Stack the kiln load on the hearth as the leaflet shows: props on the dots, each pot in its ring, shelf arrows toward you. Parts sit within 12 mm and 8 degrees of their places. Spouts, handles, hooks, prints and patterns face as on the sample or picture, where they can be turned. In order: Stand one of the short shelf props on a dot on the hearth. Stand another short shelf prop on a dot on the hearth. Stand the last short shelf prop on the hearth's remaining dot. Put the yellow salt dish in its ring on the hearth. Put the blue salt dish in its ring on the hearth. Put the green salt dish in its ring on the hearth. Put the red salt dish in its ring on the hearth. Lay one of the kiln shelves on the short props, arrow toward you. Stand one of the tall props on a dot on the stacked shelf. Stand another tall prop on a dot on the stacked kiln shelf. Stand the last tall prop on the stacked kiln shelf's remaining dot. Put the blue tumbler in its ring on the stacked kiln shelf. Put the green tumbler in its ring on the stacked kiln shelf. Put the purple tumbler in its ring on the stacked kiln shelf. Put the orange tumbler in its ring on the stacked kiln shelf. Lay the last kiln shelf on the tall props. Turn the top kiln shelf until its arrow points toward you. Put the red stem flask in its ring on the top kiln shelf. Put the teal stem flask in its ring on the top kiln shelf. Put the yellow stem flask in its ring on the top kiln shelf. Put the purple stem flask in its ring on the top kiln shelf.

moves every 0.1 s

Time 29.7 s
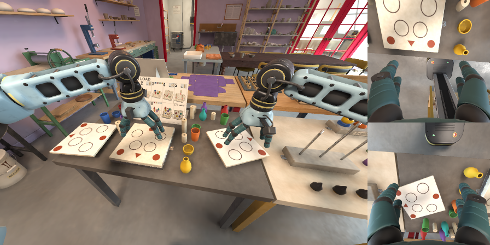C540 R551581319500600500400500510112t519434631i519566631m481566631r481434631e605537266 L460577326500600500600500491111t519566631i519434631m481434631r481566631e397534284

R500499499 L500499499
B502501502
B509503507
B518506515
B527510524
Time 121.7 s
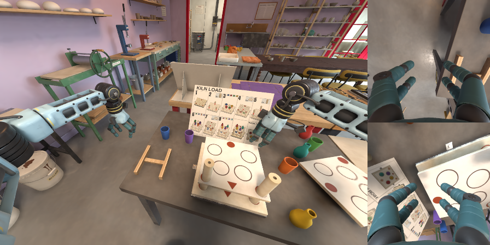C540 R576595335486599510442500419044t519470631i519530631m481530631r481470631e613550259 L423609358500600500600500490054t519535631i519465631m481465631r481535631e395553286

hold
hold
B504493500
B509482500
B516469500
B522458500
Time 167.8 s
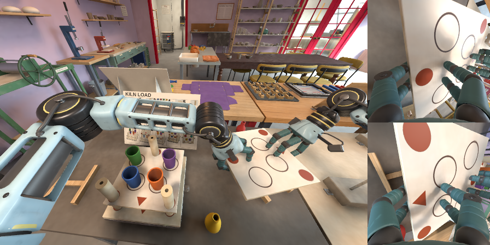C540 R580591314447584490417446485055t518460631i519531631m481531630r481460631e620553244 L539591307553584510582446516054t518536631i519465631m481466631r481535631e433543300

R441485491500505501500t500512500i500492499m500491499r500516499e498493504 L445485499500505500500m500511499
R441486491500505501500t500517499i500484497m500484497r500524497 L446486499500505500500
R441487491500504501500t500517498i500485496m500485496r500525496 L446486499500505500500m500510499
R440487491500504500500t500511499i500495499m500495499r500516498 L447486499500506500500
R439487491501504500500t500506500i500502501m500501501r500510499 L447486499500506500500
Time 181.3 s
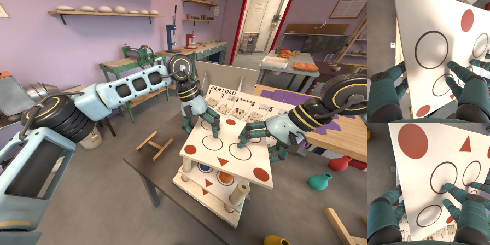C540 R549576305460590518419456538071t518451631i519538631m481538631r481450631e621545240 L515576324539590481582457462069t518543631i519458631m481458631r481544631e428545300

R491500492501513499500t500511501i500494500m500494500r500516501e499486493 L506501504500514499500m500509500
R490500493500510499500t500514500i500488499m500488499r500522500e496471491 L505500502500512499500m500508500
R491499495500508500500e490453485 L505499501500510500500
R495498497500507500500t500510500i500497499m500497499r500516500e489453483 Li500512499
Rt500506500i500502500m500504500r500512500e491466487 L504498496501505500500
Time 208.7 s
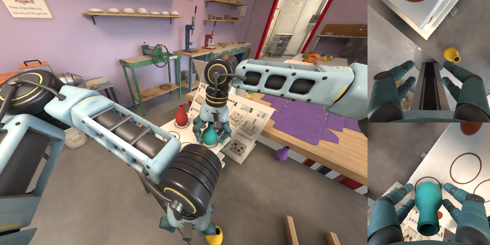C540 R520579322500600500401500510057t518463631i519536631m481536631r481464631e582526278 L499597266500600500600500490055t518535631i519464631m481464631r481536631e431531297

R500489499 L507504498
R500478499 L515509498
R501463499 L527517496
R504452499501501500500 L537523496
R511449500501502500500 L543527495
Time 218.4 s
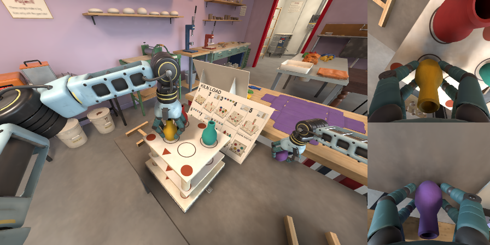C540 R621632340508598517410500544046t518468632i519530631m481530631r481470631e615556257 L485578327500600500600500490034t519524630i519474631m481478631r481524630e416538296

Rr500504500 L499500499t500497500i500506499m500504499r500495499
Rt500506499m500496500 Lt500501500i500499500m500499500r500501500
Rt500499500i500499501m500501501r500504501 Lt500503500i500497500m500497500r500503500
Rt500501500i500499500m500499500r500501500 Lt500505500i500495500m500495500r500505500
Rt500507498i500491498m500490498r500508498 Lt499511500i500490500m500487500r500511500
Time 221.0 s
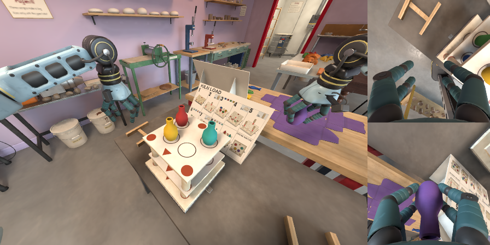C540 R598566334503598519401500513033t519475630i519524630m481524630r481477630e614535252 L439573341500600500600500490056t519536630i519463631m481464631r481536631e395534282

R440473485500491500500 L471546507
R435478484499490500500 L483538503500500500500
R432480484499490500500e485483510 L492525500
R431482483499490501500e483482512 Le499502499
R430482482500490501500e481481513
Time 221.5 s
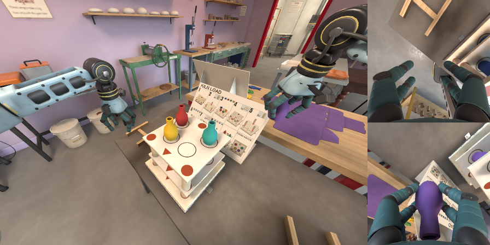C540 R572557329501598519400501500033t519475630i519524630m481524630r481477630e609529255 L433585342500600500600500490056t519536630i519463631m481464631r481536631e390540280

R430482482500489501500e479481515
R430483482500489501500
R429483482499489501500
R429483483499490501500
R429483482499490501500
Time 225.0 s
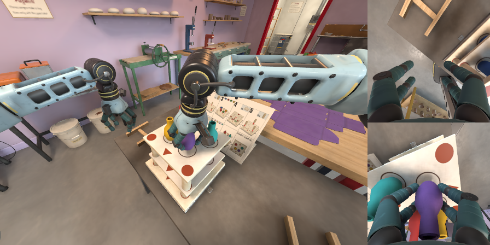C540 R500574312492598518409500459033t519475631i519524630m481524630r481477630e577521277 L433585342500600500600500490056t519536630i519463631m481464631r481536631e391540280

R501516499i502481494m502481493r502518494
R501512499t500506498i501490497m501490497r501509497
Rt500501500i500501500m500501500r500501500
Rt500498500i500502500m500502500r500498500
Rt500496500i500504500m500504500r500496500
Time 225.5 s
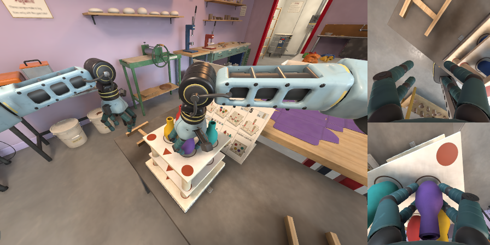C540 R500579312492598518409500459036t519474631i519526630m481526631r481476631e577522278 L433585342500600500600500490056t519536630i519463631m481464631r481536631e391540280

Rt500489500i500510500m500510500r500488500
Rt499489500i500511500m500511500r500486500
Rt499493500m500508500r500491500
Rt500499500i500503500m500503500
R501494498
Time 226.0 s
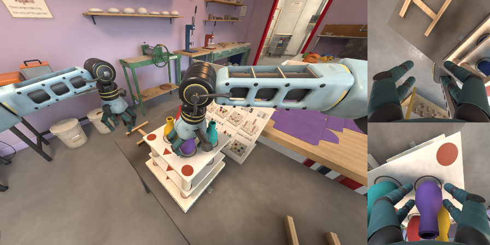C540 R500579312492598518409500459058t518463631i519537630m481536631r481463631e577522278 L433585342500600500600500490056t519536630i519463631m481464631r481536631e391540280

R501485498
R502476497
R503471495
R508475487
R515484475
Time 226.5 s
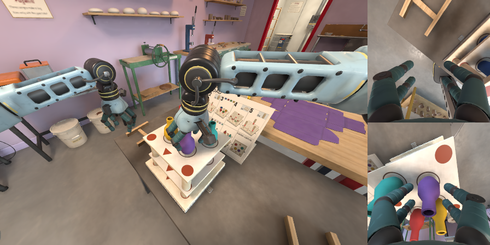C540 R501571311492598518409500459057t519463631i519536630m481536631r481463631e577520276 L433585342500600500600500490056t519536630i519463631m481464631r481536631e391540280

R524496461
R531505451
R538512448
R543516452e545507473
R549518462e548513470
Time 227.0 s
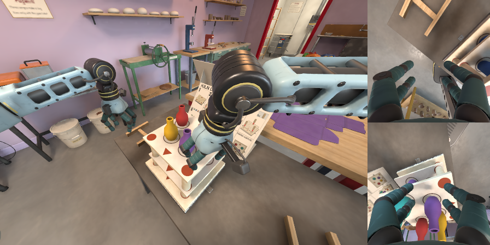C540 R512572294492598519409500459057t519463631i519536630m481536631r481463631e591520268 L433585342500600500600500490056t519536630i519463631m481464631r481536631e391540280

R555519473
R561520483
R566521492
R568521500
R566519506
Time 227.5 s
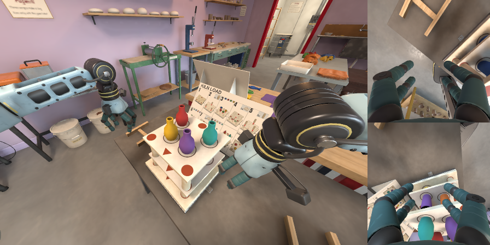C540 R536580288491598518409499458057t519464631i519536630m481536631r481463631e612531252 L433585343500600500600500490056t519536630i519463631m481464631r481536631e390540280

R559517508
R547513508
R533509506
R518505503
hold
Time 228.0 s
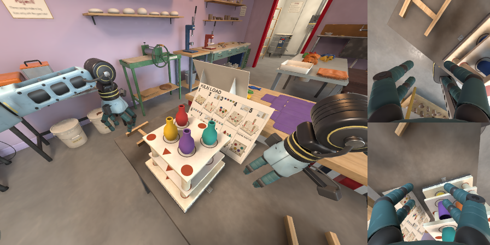C540 R553584290491598518409499458057t519464631i519536630m481536631r481463631e621543239 L433585343500600500600500490056t519536630i519463631m481464631r481536631e390540280

hold
hold
hold
hold
hold
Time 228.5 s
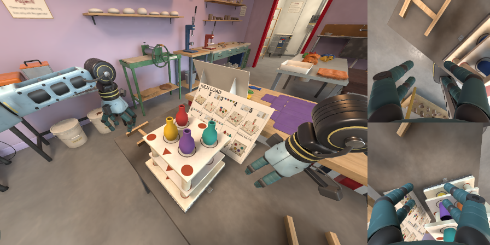C540 R554585291492598518409500459057t519464631i519536630m481536631r481463631e621543239 L433585343500600500600500490056t519536630i519463631m481464631r481536631e390540280

R499500499
hold
hold
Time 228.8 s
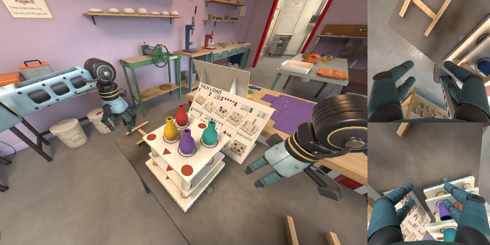C540 R554585291492598518409500459057t519464631i519536630m481536631r481463631e621543239 L433585343500600500600500490056t519536630i519463631m481464631r481536631e390540280

hold
hold
hold
hold
hold
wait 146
done
